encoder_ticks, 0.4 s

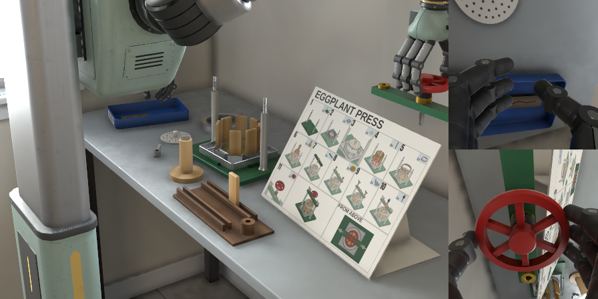R joints 129 38 -134 89 -73 30 -46, 582 -322 363, 0 0 -100, -100 0 0, 93, tips 0 -57 145, 23 48 146, 0 54 146, -23 50 147. L joints 87 70 -112 80 -78 3 90, 410 560 116, -22 5 -97, -96 17 23, 21, tips 0 21 144, 23 -18 146, 0 -18 146, -23 -18 147. Torso joints 842. Base. Camera -488 -1219 780, 50 77 -39, 84 -54 0
3513,2478,527,3055,1216,2392,1522,93,0,-57,145,23,48,146,0,54,146,-23,50,147,3033,2844,779,2955,1158,2079,3073,21,0,21,144,23,-18,146,0,-18,146,-23,-18,147,842,0,0,2048

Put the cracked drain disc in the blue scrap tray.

3519,2478,528,3055,1212,2395,1521,78,0,-19,141,23,29,145,0,33,146,-23,30,146,3062,2900,797,3239,1183,2014,3329,18,0,18,145,23,-18,147,0,-17,146,-23,-17,147,841,0,0,2048
